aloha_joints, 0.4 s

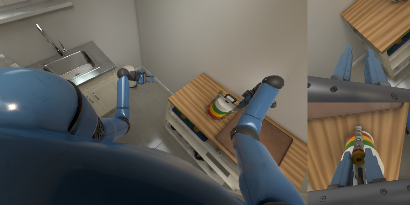R joints 14 44 65 0 -109 -82, 651 -358 1114, 0 0 -100, -93 37 1, 25. L joints 26 14 98 56 -87 80, 603 265 1139, 60 -63 -50, -78 -32 -53, 26. Torso joints 845. Base. Camera 92 28 1754, 46 21 -86, 41 -91 0
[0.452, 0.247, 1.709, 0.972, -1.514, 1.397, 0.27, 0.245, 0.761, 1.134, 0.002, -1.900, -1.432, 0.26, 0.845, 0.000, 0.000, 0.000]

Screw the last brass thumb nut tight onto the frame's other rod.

[0.451, 0.247, 1.709, 0.972, -1.514, 1.397, 0.27, 0.245, 0.760, 1.133, 0.002, -1.898, -0.538, 0.00, 0.845, 0.000, 0.000, 0.000]
